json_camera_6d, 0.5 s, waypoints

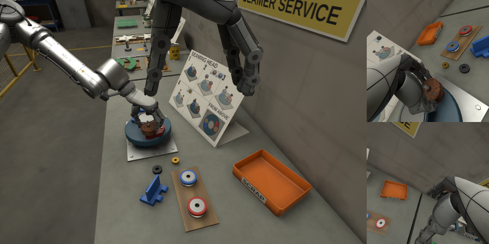R 17 -54 278, 2 80 60, 100 -7 5, 104, tips 9 -10 133, 25 112 135, 7 113 135, -11 113 131. L -134 16 788, 2 80 60, -99 -8 14, 49, tips 13 -17 134, 26 -83 136, 6 -83 135, -11 -44 67. Camera 1457, -2 -80 -60
{"right": {"position": [0.017, -0.054, 0.278], "rotation": [-0.084, -0.595, 0.799, 0.996, -0.068, 0.054], "gripper": 0.104, "thumb": [0.009, -0.010, 0.133], "index": [0.025, 0.112, 0.135], "middle": [0.007, 0.113, 0.135], "ring": [-0.011, 0.113, 0.131]}, "left": {"position": [-0.134, 0.016, 0.788], "rotation": [-0.162, 0.594, -0.788, -0.987, -0.081, 0.142], "gripper": 0.049, "thumb": [0.013, -0.017, 0.134], "index": [0.026, -0.083, 0.136], "middle": [0.006, -0.083, 0.135], "ring": [-0.011, -0.044, 0.067]}}

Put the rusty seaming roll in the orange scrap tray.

{"right": {"position": [0.018, -0.054, 0.279], "rotation": [-0.084, -0.596, 0.799, 0.996, -0.068, 0.054], "gripper": 0.104, "thumb": [0.009, -0.010, 0.133], "index": [0.025, 0.112, 0.135], "middle": [0.007, 0.113, 0.135], "ring": [-0.011, 0.113, 0.131]}, "left": {"position": [-0.121, -0.031, 0.743], "rotation": [-0.159, 0.594, -0.788, -0.987, -0.077, 0.142], "gripper": 0.034, "thumb": [0.016, -0.054, 0.124], "index": [0.024, -0.063, 0.132], "middle": [0.006, -0.064, 0.130], "ring": [-0.011, -0.045, 0.061]}}
